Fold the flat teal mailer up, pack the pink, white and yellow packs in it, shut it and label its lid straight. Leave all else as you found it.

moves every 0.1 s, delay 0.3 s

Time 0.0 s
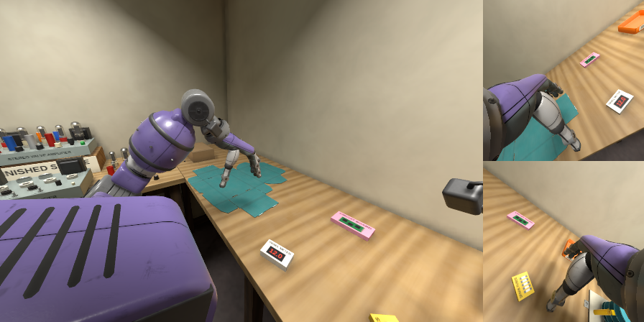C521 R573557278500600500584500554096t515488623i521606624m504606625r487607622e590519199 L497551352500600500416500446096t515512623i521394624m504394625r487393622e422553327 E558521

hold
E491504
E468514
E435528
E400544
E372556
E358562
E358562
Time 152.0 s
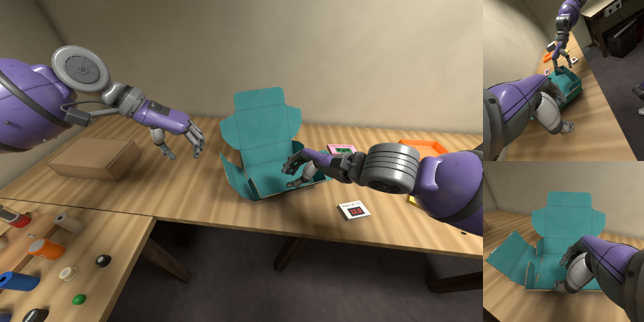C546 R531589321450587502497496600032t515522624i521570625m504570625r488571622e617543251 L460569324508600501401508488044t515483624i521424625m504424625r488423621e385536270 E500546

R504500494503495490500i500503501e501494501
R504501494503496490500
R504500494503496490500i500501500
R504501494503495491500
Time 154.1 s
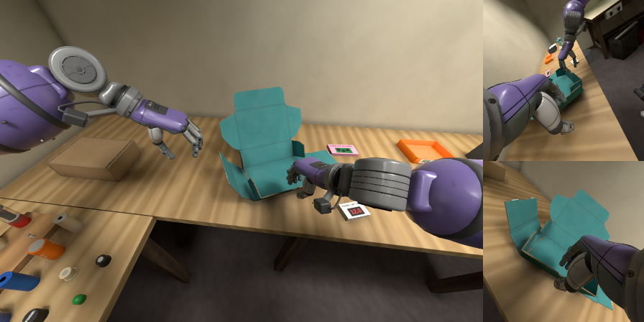C546 R536595316496599512470487594030t515524625i521569626m504569625r488570622e615543256 L459569324509600501401509488044t515483624i521424625m504424625r488423621e385537269 E500546

R497515507499500499500
R499509504498501499500
R499503502
R500500500500500500500
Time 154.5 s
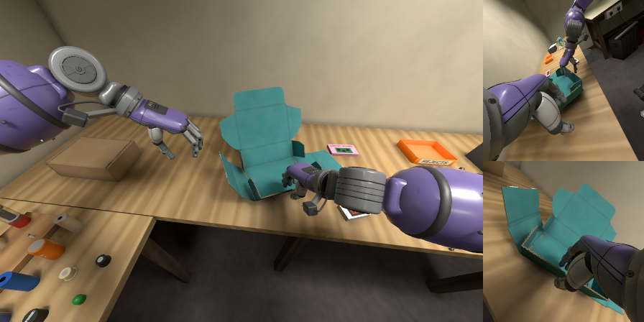C546 R534604320496599513470487594026t515526625i521567626m504567625r488568622e612549259 L459569324509600501401509488044t515483624i521424625m504424625r488423621e385537269 E500546

R500500500t500504500i500497500m500497500r500497500
Rt500506500i500494500m500495500r500495500
Ri500494500m500495500r500495500
Rt500506500i500494500m500495500r500495500
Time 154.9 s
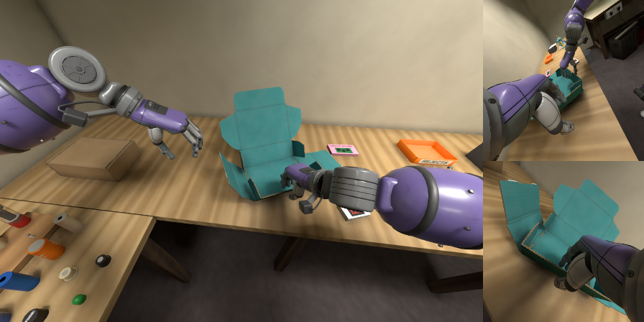C546 R534605320497599512470488595026t515526625i521567626m504567625r488568622e611549260 L459569324509600501401509488044t515483624i521424625m504424625r488423621e385537269 E500546

Rt499505500i500494500m500495500r500495500
Rt499505500i500494500m500495500r500495500
Rt500506500i500494500m500495500r500495500
Rt500506500i500494500m500495500r500495500
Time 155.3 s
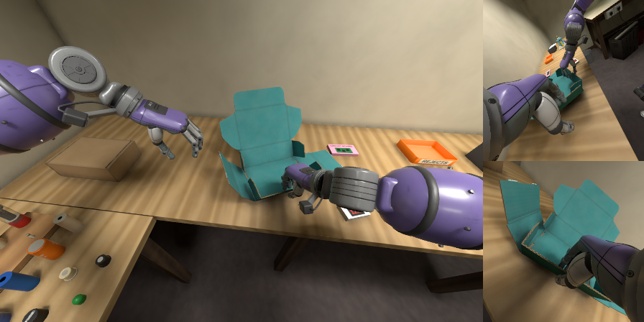C546 R534605320497599512470488595011t515533625i521559626m504561625r488561622e612549260 L459569324509600501401509488044t515483624i521424625m504424625r488423621e385537269 E500546

Rt500503500i500497500m500494500r500495500
Rt501507498i500495498m500499499r500492500
Rt502515494i499490496m500497497r500494500
Rt503524490i499488494m500496496r501497498
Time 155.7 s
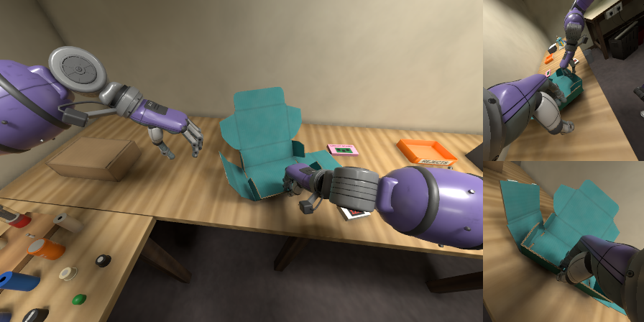C546 R534605320497599512470488595002t515538626i521555627m504555626r488555622e612549260 L459569324509600501401509488044t515483624i521424625m504424625r488423621e385537269 E500546

Rt503525490m500496498r501495498
Ri499488494r501496498
R499501499t502523491e499498503
R489501495500503500500e494503510
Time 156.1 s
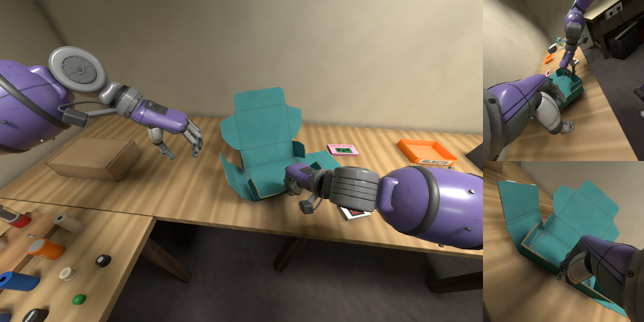C546 R534604320497599512470487595000t515539625i521553626m504553624r488552622e612549260 L459569324509600501401509488044t515483624i521424625m504424625r488423621e385537269 E500546

R478501490499506501500
R470501487499507501500
R469501487499507500500
R469501487500507500500t502521491i499485494
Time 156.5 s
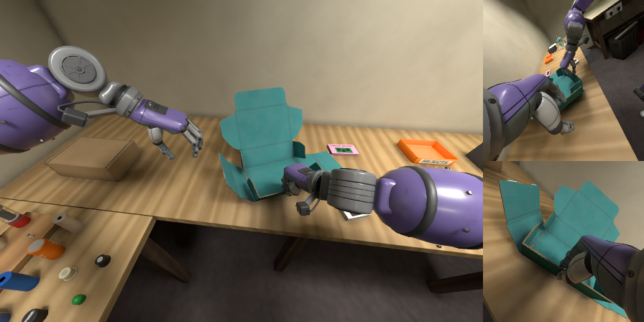C546 R530604318497599512473487596000t515540624i521554626m504553624r488551622e609550263 L459569324509600501401509488044t515483624i521424625m504424625r488423621e385537269 E500546

R470501487500507500500
R469501487499507500500
R469501487499507500500e464518523
R469501488500507501500e462516522
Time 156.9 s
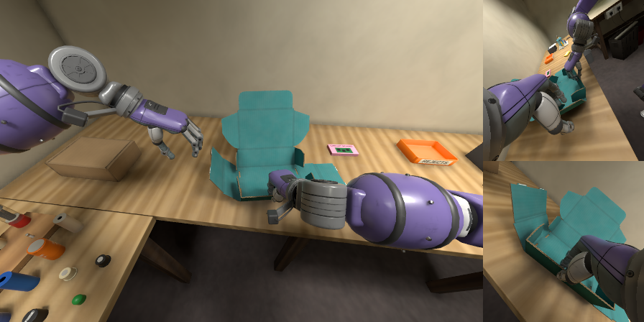C546 R520604314498599513482487598000t515541624i520555626m504553624r488550622e602556270 L459569324509600501401509488044t515483624i521424625m504424625r488423621e385537269 E500546

R469501488500507501500
R471501489499506500500
R475501490499506500500
R485501494
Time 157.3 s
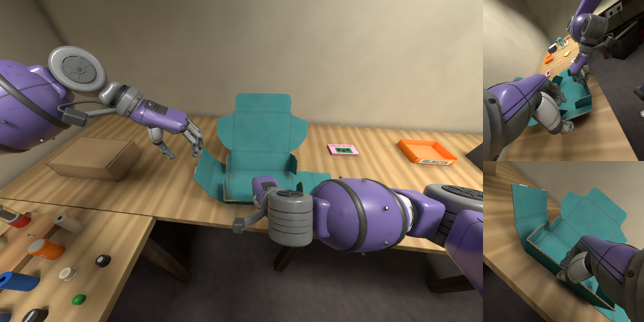C546 R508604309499599513492487599000t516541624i520555626m504553624r488550621e588564279 L459569324509600501401509488044t515483624i521424625m504424625r488423621e385537269 E500546

R494501497
hold
hold
Rt500516494i500487495m501498499r500499499
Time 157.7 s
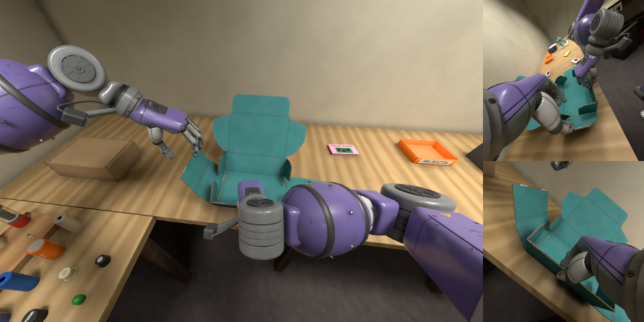C546 R500604306500599513498487599000t516541624i520555626m504553624r488550621e575569284 L460569324509600501401509488044t515483624i521424625m504424625r488423621e385537269 E500546

Rt500505499i500496499m500499500r500499500
Rt500499500i500501500m500501500r500501500
Rt500499500i499501500
Rt500499500i499502500m500502500r500502500
Rt500499499i500502499m500503500r500503500
Rt500495499i500507499m500506500r500508500
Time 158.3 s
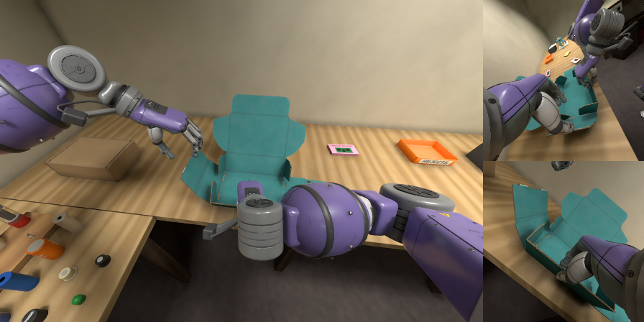C546 R499604306500599512498488599000t516539625i521556627m504553624r488550622e575570284 L459569324509600501401509488044t515483624i521424625m504424625r488423621e385537269 E500546

Rt499493500m500507501r500509500
Rt499495500r500509500
Ri501501500
R500499500t500498500i501501500m500502500r500504500 L502501500
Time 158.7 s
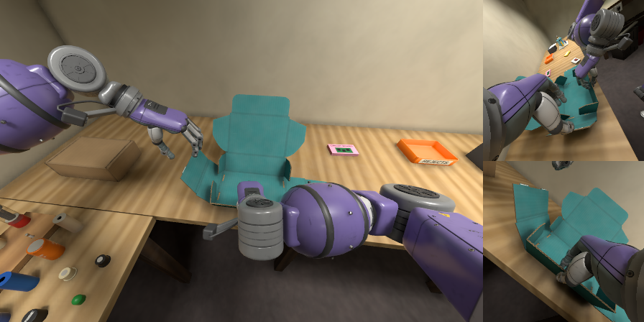C546 R499604306500599512498488599006t516537624i520559626m504557624r488554621e575570284 L459569324509600501401509488044t515483624i521424625m504424625r488423621e385537269 E500546

R500495500t500493500i501506500m500508500r500507500 L513504501500502501500
R500491499t500493500i500506500 L527509501500505502500
R500489499 L539513502500507503500e522503526
R500489499i500501500m500501500 L546516503500508503500e528504530
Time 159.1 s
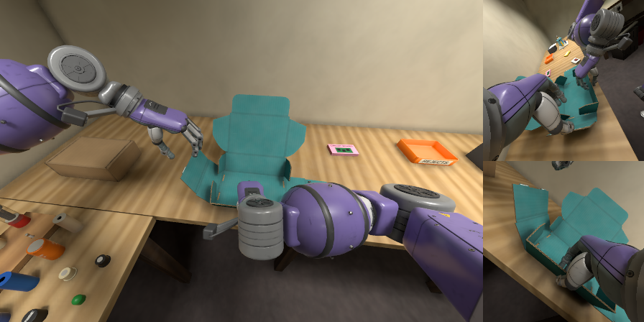C546 R499604306500599512498488599016t515531624i521563625m504562625r488563621e575570284 L460569324509600501401509488044t515483624i521424625m504424625r488423621e385537269 E500546

R500488499t500494500i500506500m500505500r500506500 L551517503501509503500e533504532
R501489500t500489500i500511500m500511500r500511500 L550519502500509503500
R503487502500501502500t500484500i500515500m500515500r500515500 L544525502500508502500
R505486504499501504500t500483500i500516500m500517500r500517500 L535534501500507501500
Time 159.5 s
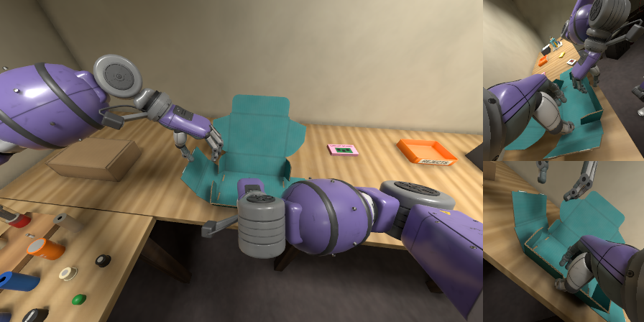C546 R499600306500599512498488599029t515525624i521569626m504569625r488569621e574568285 L474574325506600500400506497044t515483624i521424625m504424625r488423621e393538279 E500546

R506485505499501505500t500482500i500517500m500517500r500517500 L519543501
R507485506499502504500t500483500i500517500m500517500r500514500 L507550500
R507486507500502505500t500483498i500516498m501520499r500513499e513491499 L501552499e503522495
R509487509500502505500t500484494i500515494m502525494r500518496 L500551497i501498500
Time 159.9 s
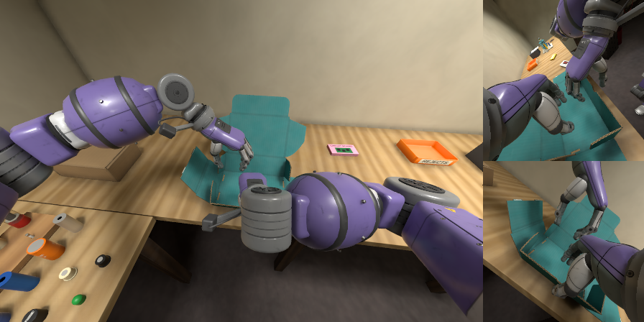C546 R500595306497599512499488599062t515509624i521585626m504585625r488586622e575567286 L491584326502600499400502508044t515483624i521424625m504424625r488423621e407543289 E500546

R512490511500501506500t500485493i500521489m503527489r500518493 L500540498501501501500i501497500
R515491514500502507500t502484490i499529483m502524484r500517491 L499533497
R516494514499502508500t500484489i501535476m500514488r500514490 L501521497
R516496512499503508500t500488490i500514489m499505493 L499515500i500501500
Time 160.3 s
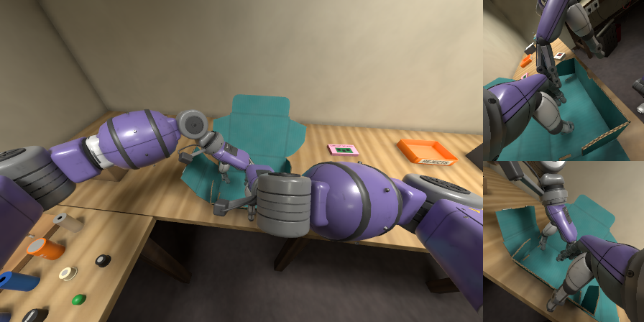C546 R503590308491599510502490599096t515486622i521597627m503608624r488606620e581564285 L494603327503600499400503508044t515483624i520424625m504424625r488423621e410552288 E500546

R516496510499503508500t498494494i500504498m499500499r500507494 L500510500
R517496510499503508500t500498497i500497503 L499513500
R519497509499502508500
R520496508499502508500 L498513500
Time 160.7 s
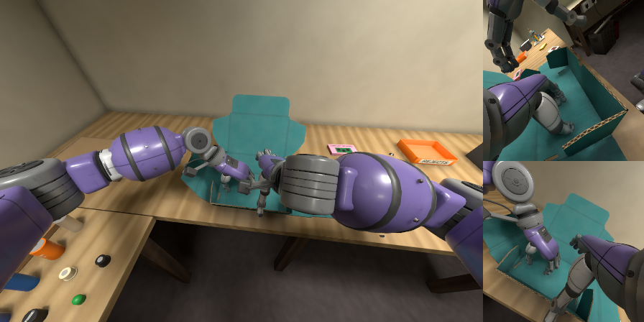C546 R509587313481598510507491599096t515467610i521632604m505630609r488626609e590562279 L494613326502600500400502510046t516484624i521422625m504424625r488423621e411556287 E500546

R519496507499503508500 L498513499
R518496507499503508500 Lt498497500
R517498506499503508500 L497513499t499496500i500501500
R516499505499503508500e518488480 Lt499492500i500504500m500502500
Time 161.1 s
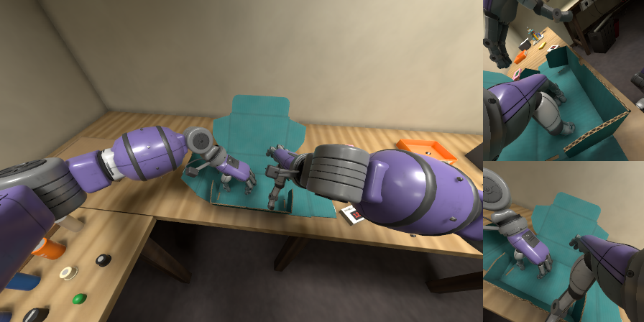C546 R516586317470595509511494599096t515465607i521629607m504630609r487630606e600559271 L494613327501600500400501510046t516485624i521423625m504424625r488423621e412556288 E500546

R514501504498503508500 Lt499488499i500506500m500503500
R513502503499502508500
R512502503499502508500 Lt499489499
R512502504499503508500 Lt499491500i500505500m500499500
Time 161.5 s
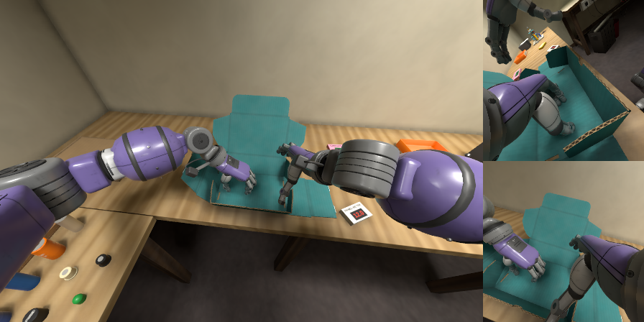C546 R523584319460591509516497599096t515465607i521629607m504630609r487630606e608555263 L494613327501600500400501510046t516485624i521423625m504424625r488423621e412556288 E500546

R510504507498503508500 Lt499493500i500504500
R508506509499502508500 Lt499495500i500503500m500498500
R506507512499502508500 Li500502500
R506508514499503507500 Lt499496500
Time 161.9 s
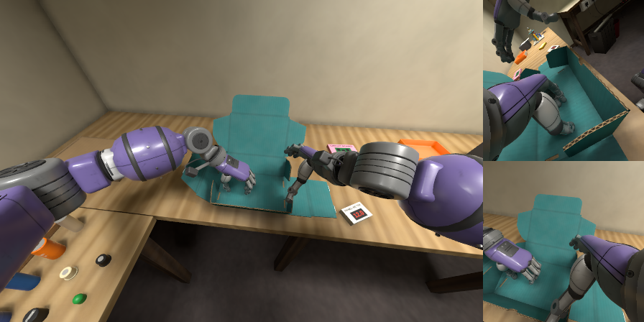C546 R527585320450586510519500598096t515465607i521629607m504630609r487630606e613552255 L494613327501600500400501509044t516484624i521423626m504426625r488423621e412557288 E500546

R506508515499503507500 Lt499497500i500501500
R505508515499502507500
R504507513499502507500
R504507511499502506500 Lt499495500i500502500
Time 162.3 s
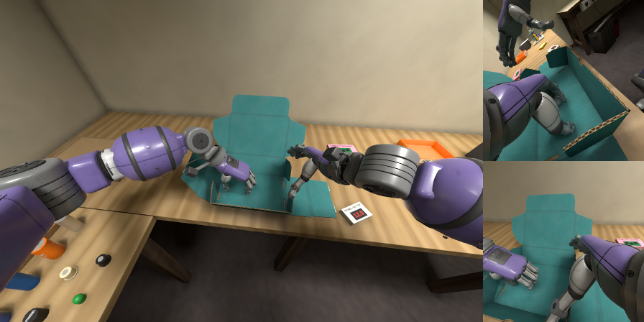C546 R530587324441580510522504597096t515465607i521629607m504630609r487630606e615551251 L494613327501600500400501510045t516484624i521423626m504424625r488423621e412557288 E500546

R504506510499502505500 Lt499493500i500503500
R503505510499502504500
R502505509499502504500
R503505509500501504500
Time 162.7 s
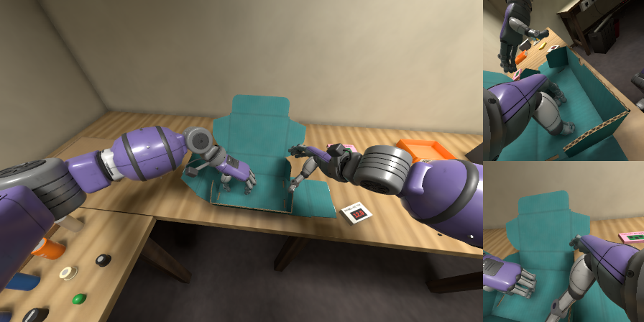C546 R532590329434574511525508597096t515465607i521629607m504630609r487630606e615553250 L494613327501600500400501510046t516484624i521423625m504424625r488423621e412557288 E500546

R503504506500501503500 Lt499494500
Lt499495500i500502500
hold
Lt499496500
